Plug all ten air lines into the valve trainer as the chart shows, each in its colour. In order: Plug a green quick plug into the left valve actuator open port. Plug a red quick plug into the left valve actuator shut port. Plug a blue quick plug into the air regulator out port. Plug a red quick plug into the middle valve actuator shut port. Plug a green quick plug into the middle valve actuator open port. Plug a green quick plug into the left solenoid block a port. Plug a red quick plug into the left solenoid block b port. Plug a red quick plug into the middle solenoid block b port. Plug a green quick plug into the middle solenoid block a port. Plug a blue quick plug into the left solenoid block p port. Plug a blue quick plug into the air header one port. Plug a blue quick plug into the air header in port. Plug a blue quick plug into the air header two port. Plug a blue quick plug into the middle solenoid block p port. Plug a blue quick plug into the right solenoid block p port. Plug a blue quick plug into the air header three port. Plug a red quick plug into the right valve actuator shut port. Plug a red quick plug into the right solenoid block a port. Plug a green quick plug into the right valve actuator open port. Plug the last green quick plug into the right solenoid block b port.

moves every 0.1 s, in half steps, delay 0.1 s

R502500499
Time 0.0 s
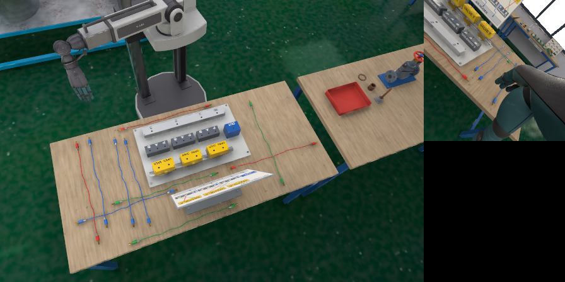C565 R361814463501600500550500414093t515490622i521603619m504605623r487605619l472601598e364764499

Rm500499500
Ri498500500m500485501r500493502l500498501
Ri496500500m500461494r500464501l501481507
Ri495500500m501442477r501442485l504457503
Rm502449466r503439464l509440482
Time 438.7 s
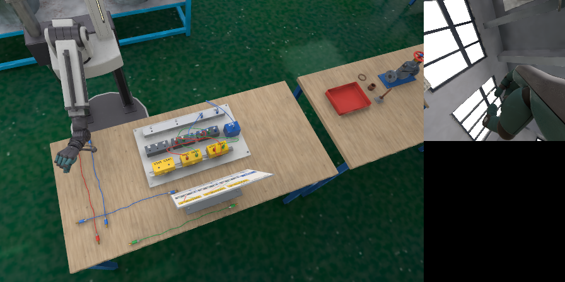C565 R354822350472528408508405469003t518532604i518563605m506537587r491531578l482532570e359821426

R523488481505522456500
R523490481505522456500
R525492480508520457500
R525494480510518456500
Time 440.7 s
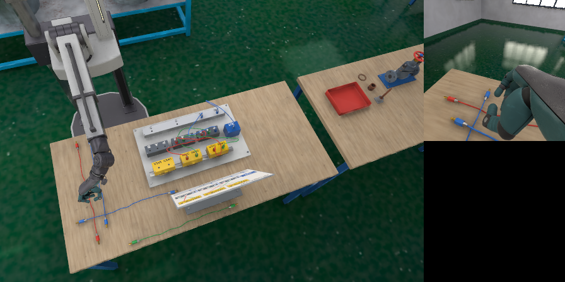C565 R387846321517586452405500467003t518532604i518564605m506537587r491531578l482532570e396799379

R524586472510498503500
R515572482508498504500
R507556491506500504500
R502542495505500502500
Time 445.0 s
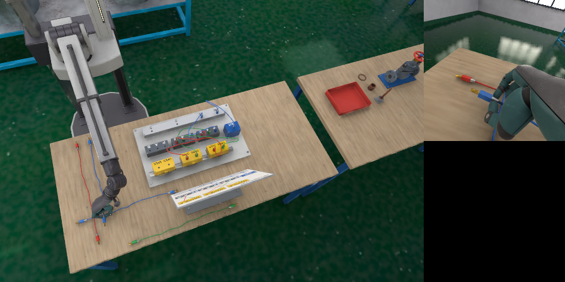C565 R394864310513590458404500471000t518537604i520557603m507532574r492528568l483531559e405813364

hold
R501482502499500498500r500500497
R503462508497498497500
R509444520496496499500
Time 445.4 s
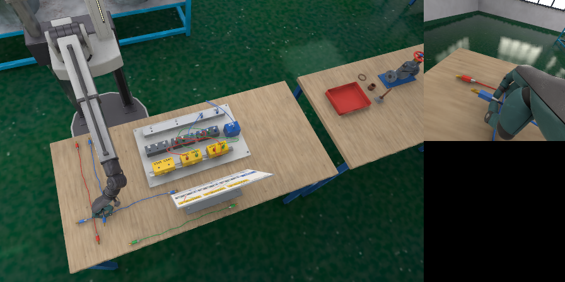C565 R395861310513590457404500471000t518537604i519557604m507532573r492529567l483531559e405810365

R519438534494492502500
R528434547496484506500
R536434559497478510500r500501498l501500500
R541440566499474515500t500504497i500496498m500500499
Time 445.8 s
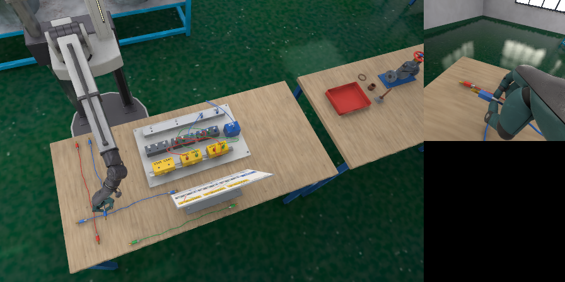C565 R399848318515588456407497463000t518537604i519557604m507532573r492529567l483531559e407799378

R544446569500470519500t501505496i501495497m500500498r500500497l501500499
R545454573502466523500t500506496i501494497
R546460575502466525500t500507496
R549464578503464526500t500508495i501493496m500500499
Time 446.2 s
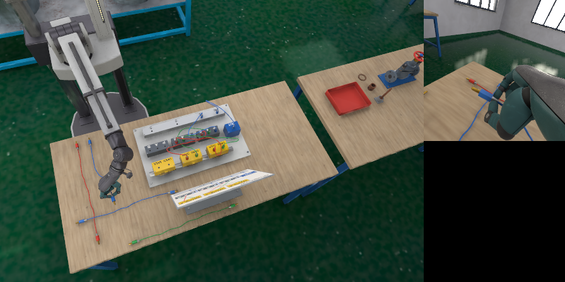C565 R409837333511591459419484443000t518537604i519557603m507532571r492529565l483531557e412792396

R549468578504462528500
R549474578502462529500t501510494i502492496r500500498
R547478579503462531500
R547480579503462533500
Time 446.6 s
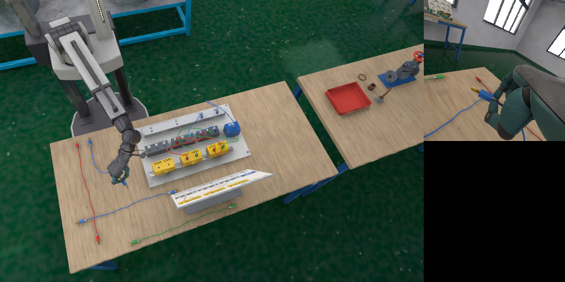C565 R419831350502593462442470424000t518537604i520556603m507532570r492529565l483531557e418788414

R549484576503464531500t501509495i500491495
R549488576501464532500
R549490576501464533500
R546492575501464533500
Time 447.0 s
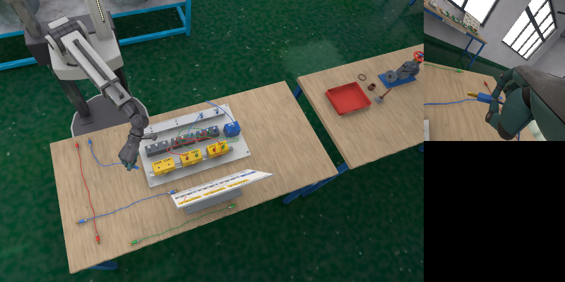C565 R429827367489592462473461412000t517538604i523555603m507532570r492528564l483531557e423787431

R545496573499464532500
R545498573499464532500
R545500573500464534500
R545502571498466535500
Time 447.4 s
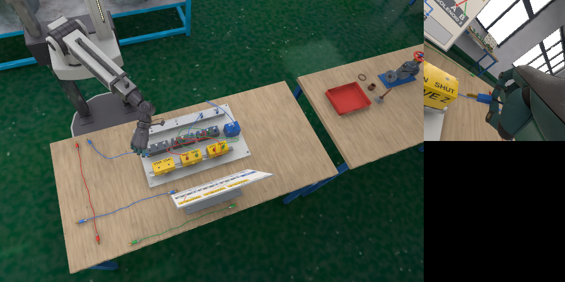C565 R439826382477588457507458410000t517538604i523555603m507532570r492528564l483531557e427788446

R543506572498466535500
R543508572498466535500
R543510572495466534500
R545512571493466534500
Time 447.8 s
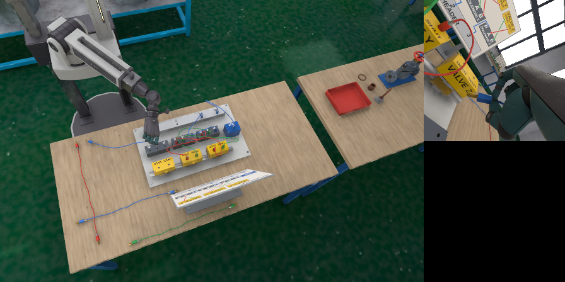C565 R449827398467579448540462417000t517538604i523555603m507532570r492528564l483531557e430791461

R543514572493466534500
R543516572493466534500
R543518572493468534500
R543524572492468537500
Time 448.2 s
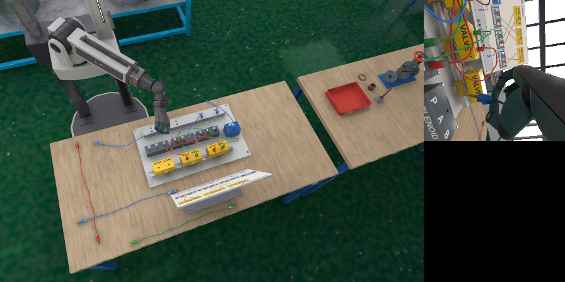C565 R458829413463566435568471432000t517538604i523555603m507532570r492528564l483531557e434795474

R543526572491468535500
R542530574491468535500
R542534574489468534500
R539536567489472529500
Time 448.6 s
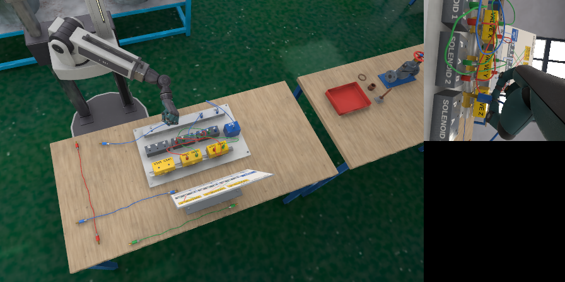C565 R467834429464551422587488452000t517538604i523555603m507532570r492528564l483531557e437802487

R534538558494476524500
R526536542498484518500
R516530526500490511500
R507518512
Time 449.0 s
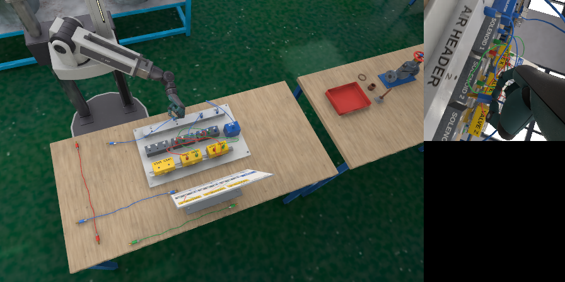C565 R474842440469541414594500466000t517538604i523555603m507532570r492528564l483531557e440808495

Rt501507496i498494496m500500499
R499500498t501504497i497496497
Rt501505498i498496497m500500501r499501499
Rm500500502l500500502
